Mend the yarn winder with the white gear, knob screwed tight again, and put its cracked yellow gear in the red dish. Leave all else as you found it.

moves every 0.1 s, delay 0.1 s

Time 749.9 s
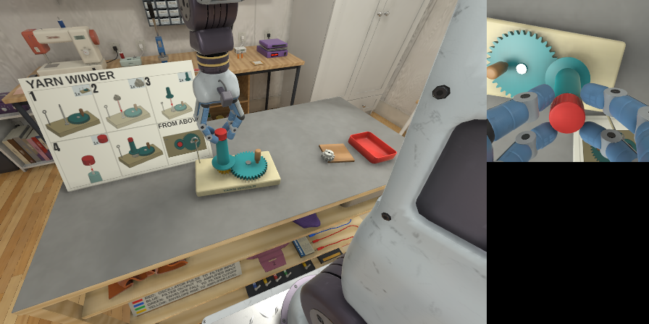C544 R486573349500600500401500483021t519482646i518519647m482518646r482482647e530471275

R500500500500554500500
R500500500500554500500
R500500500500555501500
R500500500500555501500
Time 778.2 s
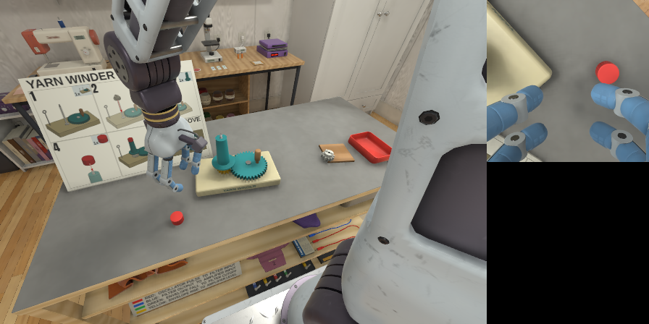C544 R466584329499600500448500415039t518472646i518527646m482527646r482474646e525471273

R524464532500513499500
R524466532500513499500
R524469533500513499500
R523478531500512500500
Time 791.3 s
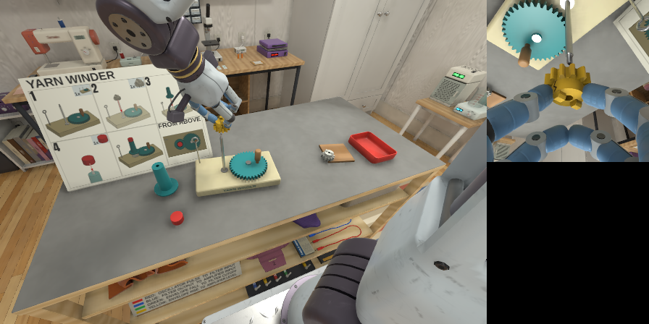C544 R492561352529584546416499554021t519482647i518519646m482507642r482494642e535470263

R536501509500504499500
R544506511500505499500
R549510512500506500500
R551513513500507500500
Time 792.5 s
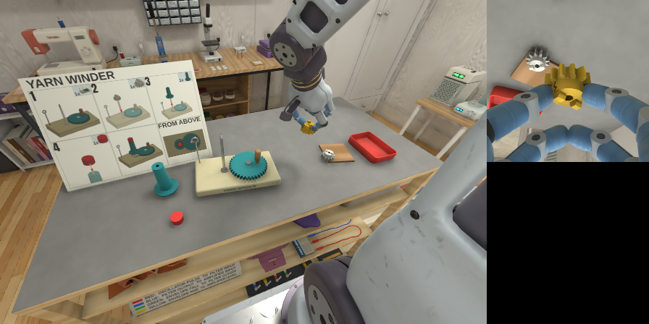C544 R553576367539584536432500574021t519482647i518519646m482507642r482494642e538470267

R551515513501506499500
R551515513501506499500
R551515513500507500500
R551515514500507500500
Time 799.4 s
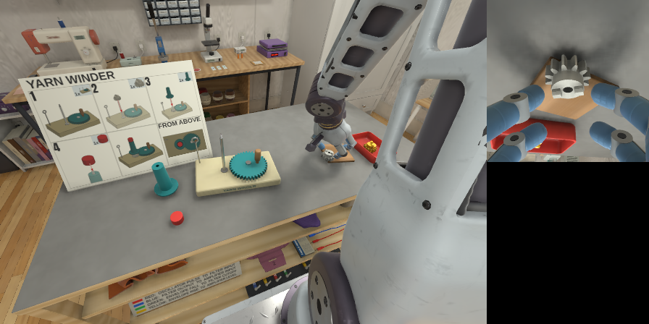C544 R571604370543584533439500579034t518475647i518526647m482525646r482474646e541475293

Rt500505500i500494500m500495500r500510500
R500501500t500505500i500495500m500495500r500505500
Rt500501500i500499500m500498500
Rt500506498i500493498m500494498r500504498
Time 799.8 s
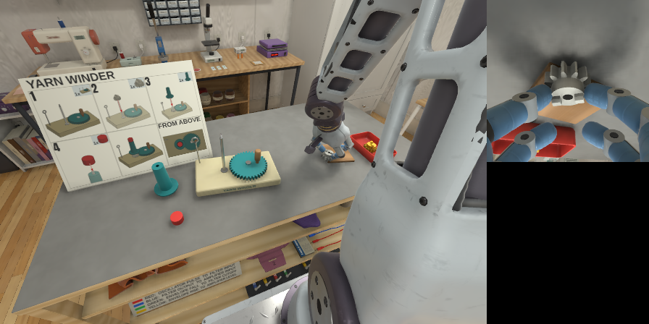C544 R571604370543584533439500579025t518481647i518521647m482519646r482482646e541475293

Rt500510496i500486495m500489496r500511496
Rt500512495i500482493m500485494r500514494
R500499500m500489496
R500494500t500512496i500481494m500493498r500507498
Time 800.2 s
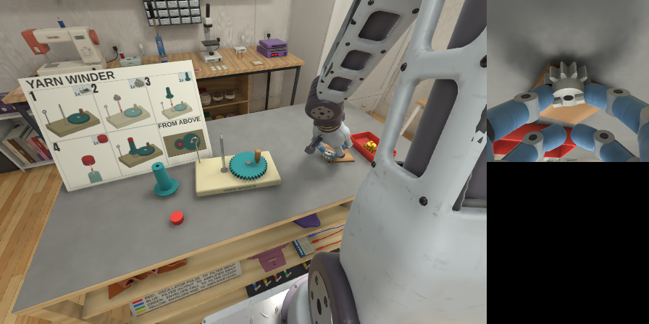C544 R571604370543584533439500579022t518482646i518520646m482507642r482493642e541475293

R500487500r500504499
R500480500i500482494
R500479500
R500486500
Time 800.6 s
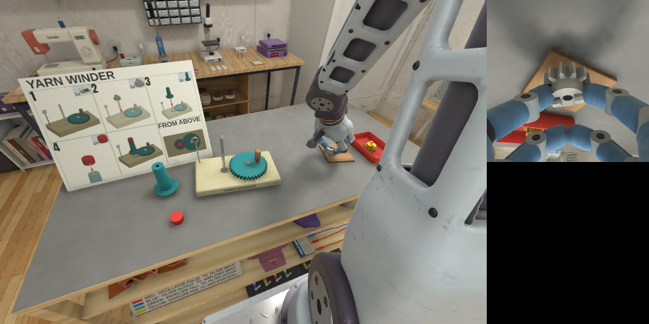C544 R571597370543584533439500579022t518482647i518519647m482506642r482494642e540473287

hold
hold
hold
R492496498500499500500
R482491496500498501500
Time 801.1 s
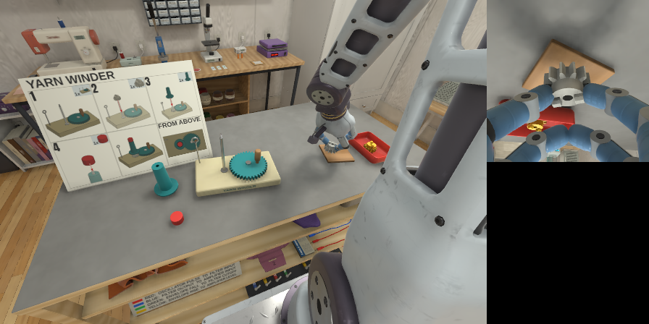C544 R571596370543584533439500579022t518482647i518519647m482506643r482494642e540473285

R473487493501497501500
R467484492501496500500
R460481491500495500500
R455479490500494501500
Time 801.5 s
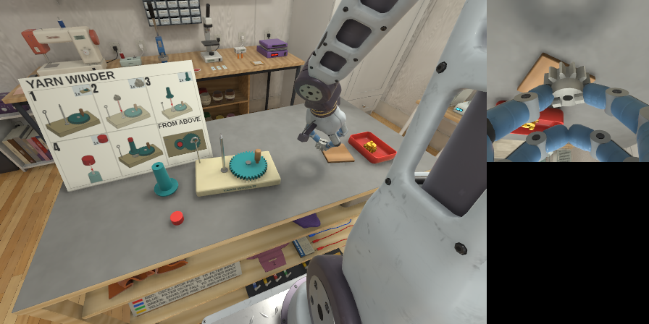C544 R558589367541584536435499576022t518482647i518519647m482506643r482494642e537471275

R453478489500494501500
R453477489500494501500
R453477489500494501500
R453477489500494501500
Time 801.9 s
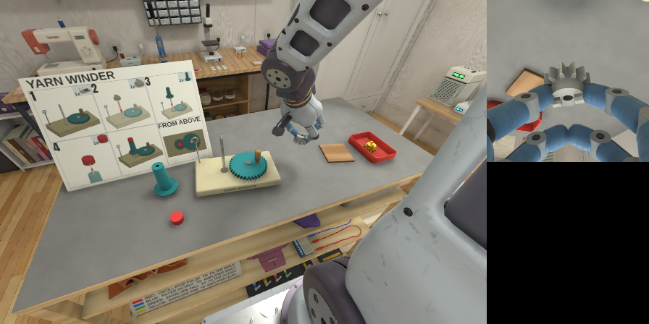C544 R538580362537584540428498570022t518482647i518519647m482506643r482494642e537470264

R453478489500493501500
R452477490500493501500
R452477490500494501500
R453478489500494501500
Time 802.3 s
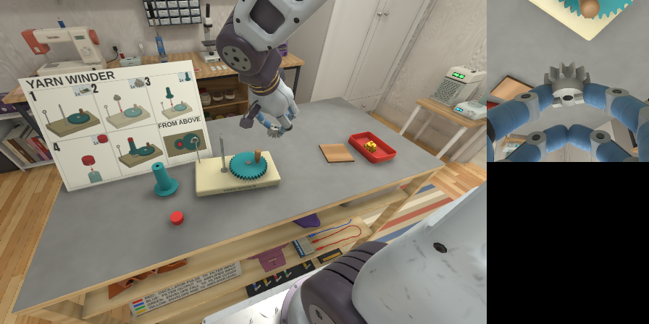C544 R517570358532584544422497562022t518482647i518519647m482506643r482494642e539470259

R453480489500494501500
R454482490500494501500
R458486492500495500500
R465491493500496500500
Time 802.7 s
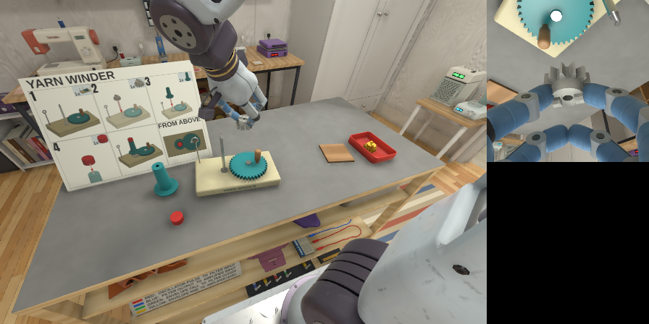C544 R497561353528584547417497555022t518482647i518519647m482506643r482494642e538470261

R475500495500496501500
R484506497
R492505498
hold
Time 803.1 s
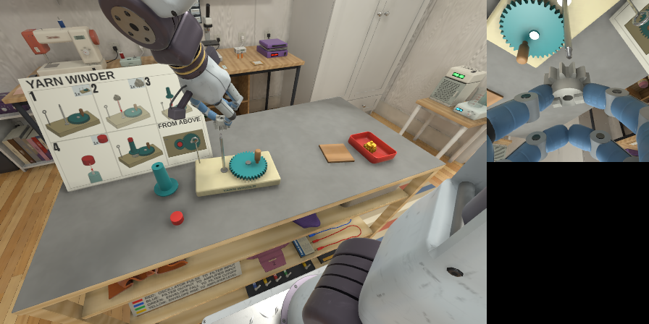C544 R487562351525584548415496552022t518482647i518519647m482506643r482494642e535470263

R501500500
R500501501500499500500
R500500500
R500501500
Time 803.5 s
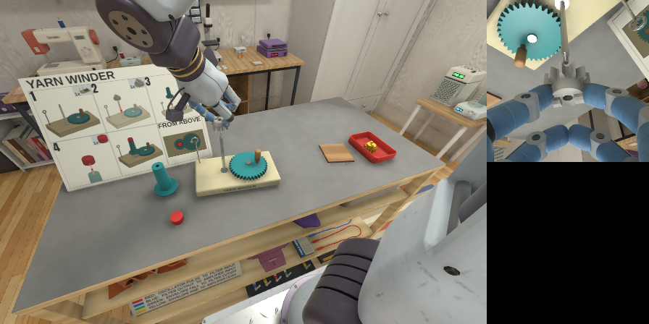C544 R487562351525584548414496551022t518482647i518519647m482506643r482494642e536470263

R500506500
R500511500
R500512500
R500510500
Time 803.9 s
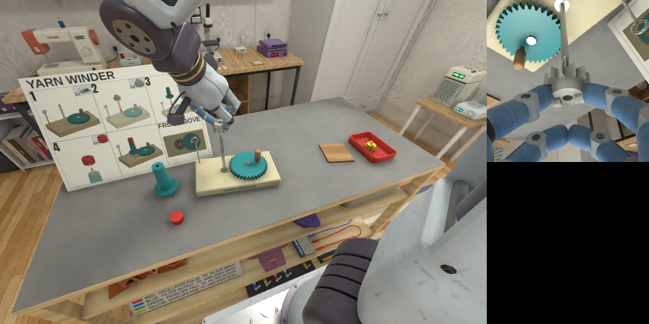C544 R487565351525584548414496551022t518482647i518519647m482506643r482494642e534470264

R500507500
R500506500
R500507500
R500507500
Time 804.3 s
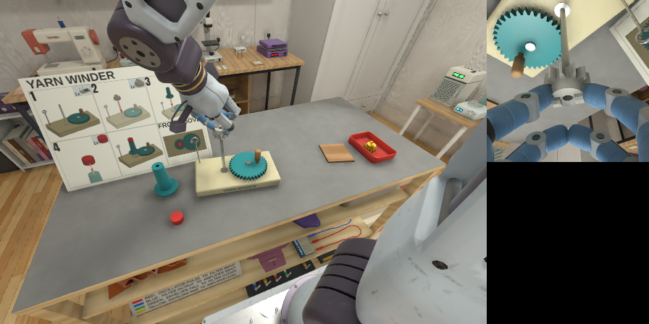C544 R487568351525584548414496551022t518482647i518519647m482506643r482494642e533470265

R500505500
R500504500
hold
R500501500
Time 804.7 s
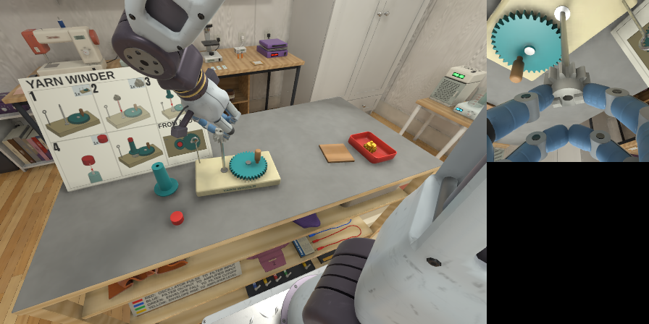C544 R487570351525584548414496551022t518482647i518519647m482506643r482494642e532470266

hold
hold
R500508500
R500517500
R500526500
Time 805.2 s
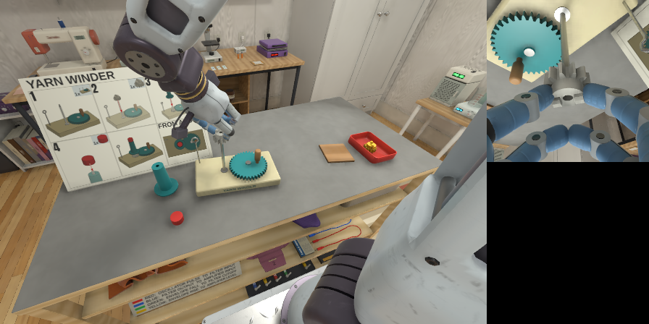C544 R487573351525584548414496551022t518482647i518519647m482506643r482494642e531470267

R500533500
R500537500
R500537500
R500531500
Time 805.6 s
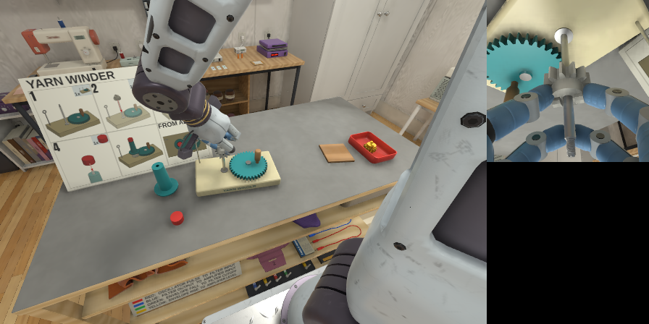C544 R487587351525584548414496551021t518482647i518519647m482506643r482494642e523472274

R499524500
R500516500
R500511500
R500507500
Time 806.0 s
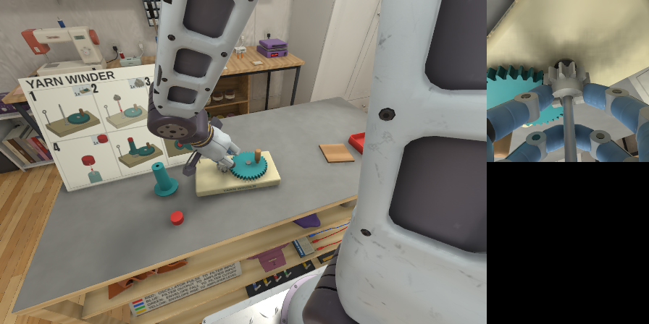C544 R487597351525584548414496551021t518482647i518519647m482506643r482494642e518473278

R500506500
R500504500
hold
hold
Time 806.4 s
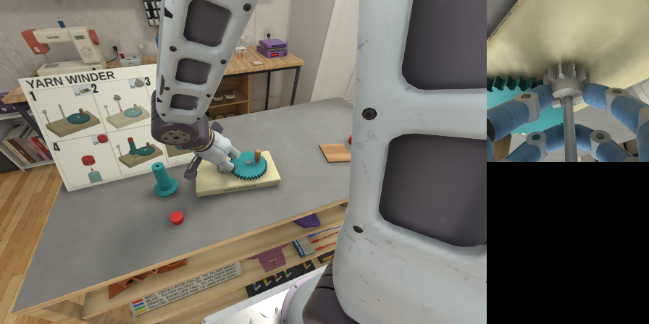C544 R487599351525584548414496551022t518482647i518519647m482507643r482494642e517474279

Rt500510497i500487496m500497499r500503499
R500500500t500503499i500495499m500499500r500501500
Rt500499500i500501500m500501500r500499500
R500500500
Rt500499500i500501500m500501500r500499500
Rm500501500r500499500
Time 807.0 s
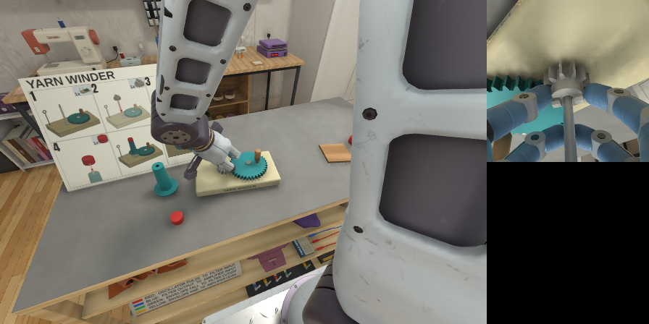C544 R487599351525584548414496551025t518480647i518522647m482508643r482492643e517474279

Rt500497500i500503500m500503500r500497500
Rt500493500i500507500m500511502r500489502
Rt500491500m500514503r500486503
Rt500491500i500504500m500513503r500487503
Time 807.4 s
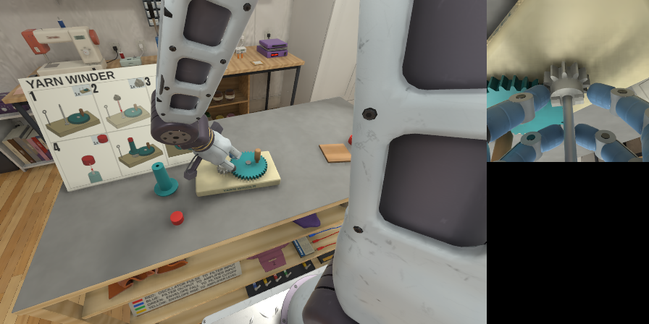C544 R487599351525584548414496551036t518475647i518527647m482516644r482484644e517474279

Ri500500499m500509502r500491502
hold
Rm500503501r500497501
Rt501500499i500499500
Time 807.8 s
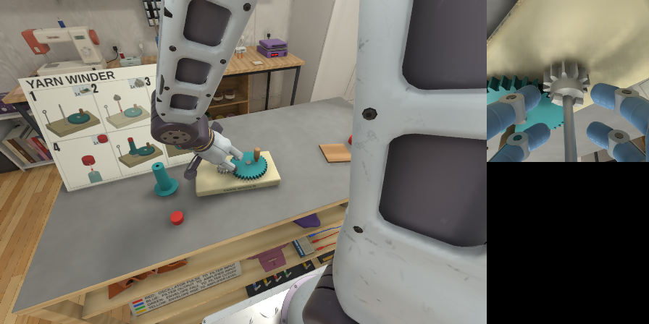C544 R487599351525584548414496551040t518470646i518527646m482525647r482475646e517474279

Rt501500500
Rt500501500m500501500r500499500
Rt500502501
R500498500t499500500i500499500m500499499r500501499
R500491500t500502500i500501500m500501500r500499500
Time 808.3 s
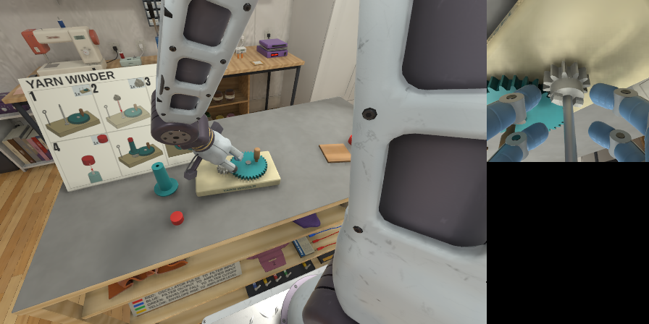C544 R487599351525584548414496551038t519472647i518526646m482526647r482474647e517474279

R500483500
R500473500497500502500
R500465501494500503500
R499458501493500504500
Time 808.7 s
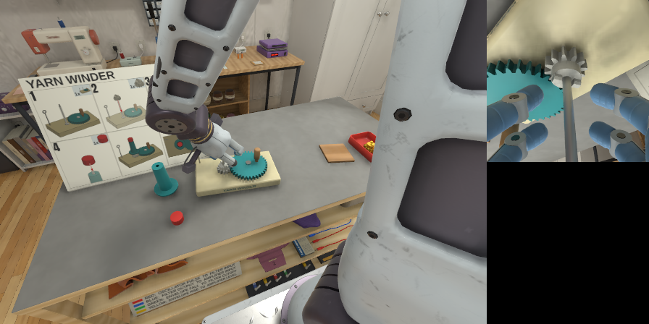C544 R487589351523586546414496551038t519473646i518527646m482526647r482474647e525471273

R497453500492500504500
R495450499491500504500
R491451498491500504500
R484454497491500504500
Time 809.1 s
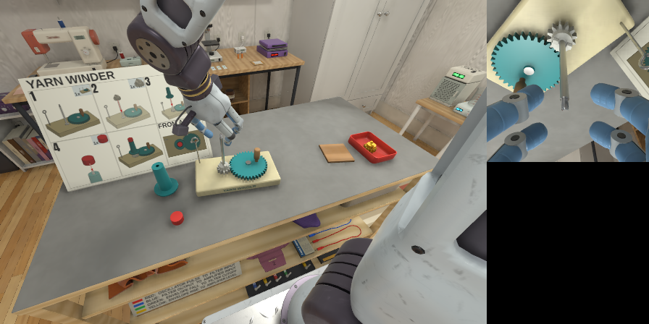C544 R485569350518592535414497552038t519473646i518527646m482527647r482474647e533470266

R477462495491499504500
R467485493491499504500
R461509491491500504500
R461526492491500505500
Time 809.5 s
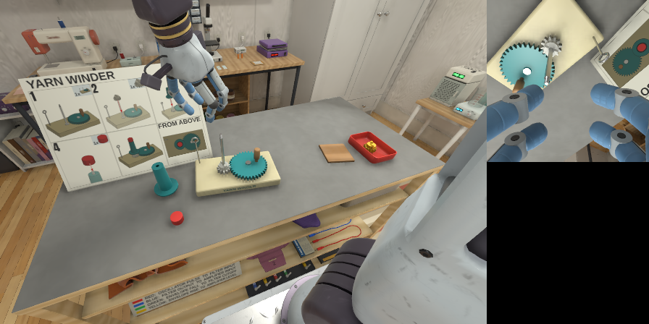C544 R473558347512597523414498551038t519473646i518527646m482527647r482474647e529471270

R464533492492500505500
R467537493492500505500
R469536493491500505500
R473531494492499504500
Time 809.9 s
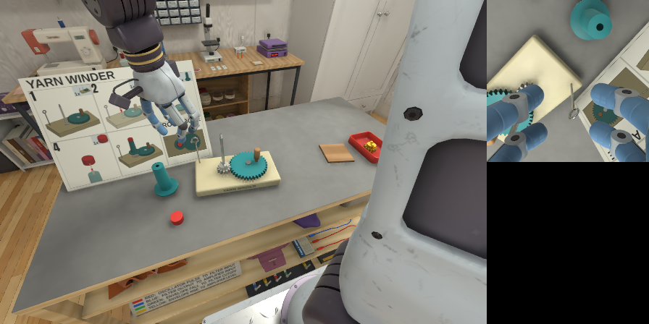C544 R458572343505599510414499551038t519473646i518527646m482527647r482474647e518473279

R476527495494499504500
R482520496495500503500
R487515497496500502500
R493508498
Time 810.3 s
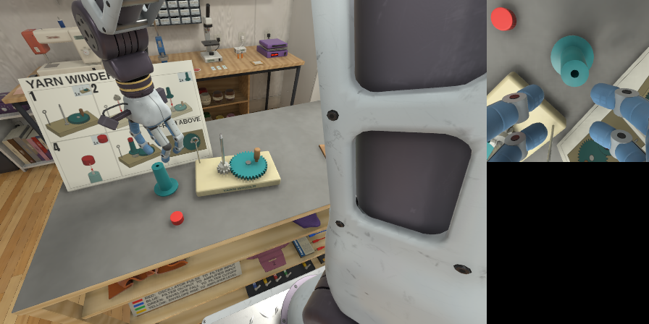C544 R449583341501600501414500551038t519473646i518527646m482527647r482474647e511477285

hold
hold
hold
R500506500
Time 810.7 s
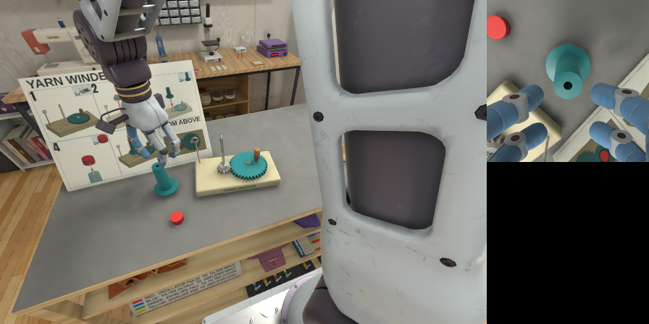C544 R447584341500600500414500551038t519473646i518527646m482527647r482474647e510477285

R500513500
R500518500
R500518500t500501500i500499500m500498500r500502500
R500516500t500505500i500495500m500495500r500505500
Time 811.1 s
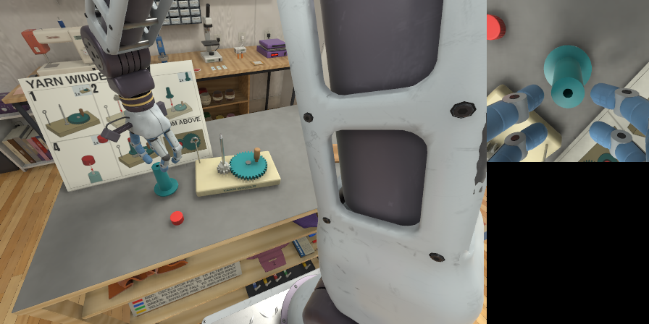C544 R447591341500600500414500551037t519473646i518527646m482526647r482474647e508478287

R500512500t500504500i500496500m500495500
R500506500t500504500i500496500m500495500r500505500
Rt500504500i500496500m500495500r500505500
Rt500504500i500496500m500496500
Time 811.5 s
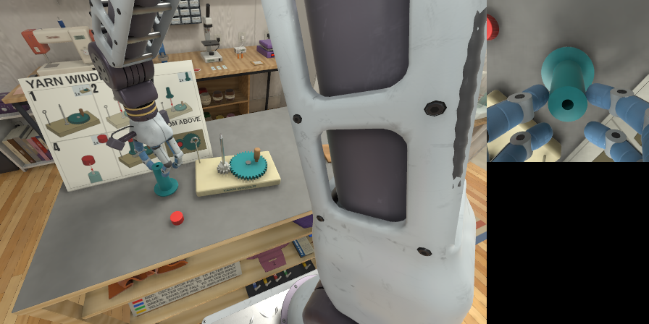C544 R447594341500600500414500551028t519478646i518522646m482520647r482480647e507479288

R500500500t500502500i500500501m500499500r500501500
Rt500507497i500488496m500488496r500511496
Rt500516494i500476490m500477490r500522490
Rt500521490i500467484m500470484r500529485
Ri500469485m500479488r500521489
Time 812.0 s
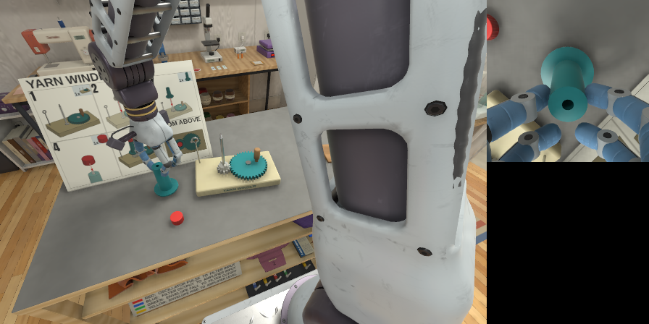C544 R447594341500600500414500551023t519481646i518520646m482506642r482494642e507479288

R500499500t500522491m500483491r500517492
R500494500i500470486m500484492
R500486500i500469486m500483491
R500480500t500520492i500470487m500484492r500516492
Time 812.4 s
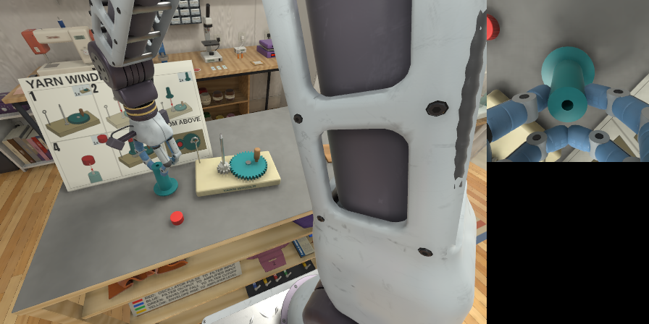C544 R448592341500600500414500551022t519481646i518520646m482505642r482495642e508478287

R500479499t500518493i500473489m500487494r500513494
R500486500t500516494i500476490m500490495r500510495
Rt500514495i500479492m500492496r500507497
Rt500512496i500482494m500494498r500505498
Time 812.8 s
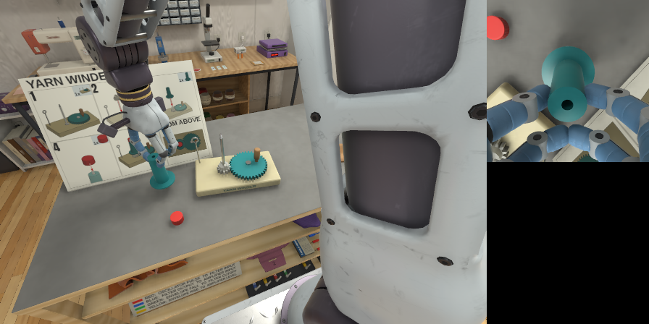C544 R447585341500600500414500551023t519481646i518520646m482506642r482495642e510477286

Rt500511496i500484494m500496498r500503498
R500499500t500510496i500486495m500498499r500501499
R501491500500496500500t500509497i500487496m500499500r500501500
R504482501500491500500r500501500
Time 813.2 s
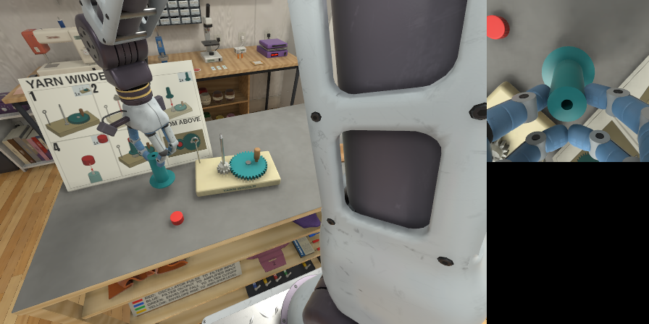C544 R448583341500600500412500547024t519480646i518520646m482507643r482493643e510477285

R509474503500487500500t500510496i500486495m500498499r500503499
R514470505500484500500t500510497r500502499
R519469506500483500500t500509497i500487496m500499499
R523471507500483500500
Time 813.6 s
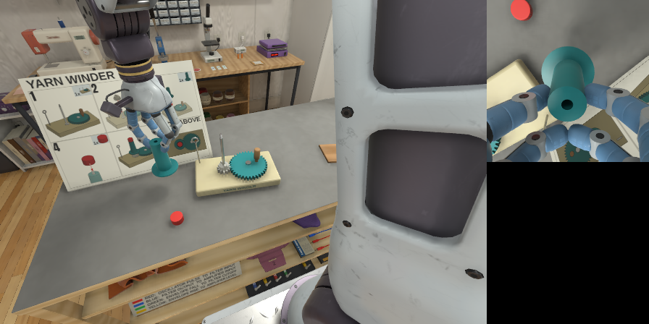C544 R455570343500600500403500525024t519480647i518520646m482507643r482493643e517474281

R526472508500482500500i500488496r500501500
R527473509500482500500t500508497m500499500
R528475510500482500500
R529476510500482499500
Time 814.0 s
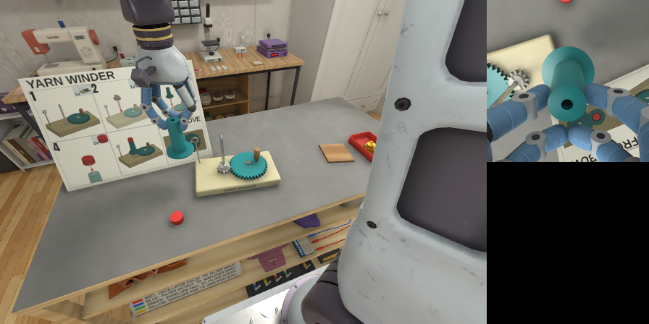C544 R466559347499600500400499498024t519480646i518520646m482507643r482493643e525472276

R529477510500482499500
R529479510500482499500
R530481510500483500500
R528486510500484500500
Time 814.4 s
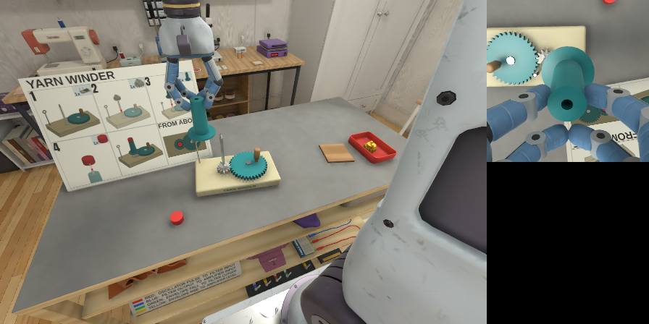C544 R478551351499600500403499475024t519480646i518520646m482507643r482493643e530471273

R521495507500488499500
R513503505500491499500
R507504502
hold
